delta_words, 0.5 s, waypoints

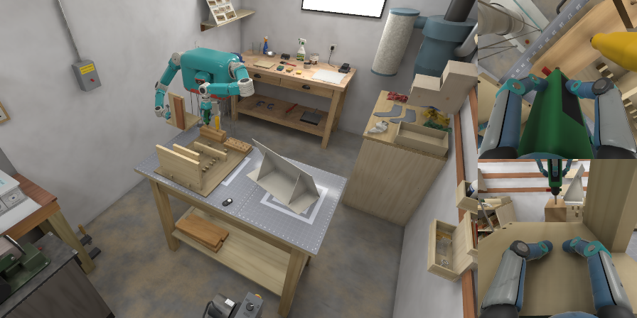R -458 1095 1810, 85 5 -52, -40 72 -57, 22, tips 0 -18 123, 18 0 123, 0 18 122, -17 0 123. L -225 987 1674, -2 100 -1, 88 1 -48, 35, tips 0 23 121, 24 0 121, 0 -26 122, -24 0 121. Base. Camera 2123, 0 63 77, 100 0 0

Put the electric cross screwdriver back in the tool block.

R up 2 tipnear 1 close 15t500530479i458497459m501460465r541497460 L down 6 tipaway 0 close 15t500472481i459501468m500543467r541501469 B501500500
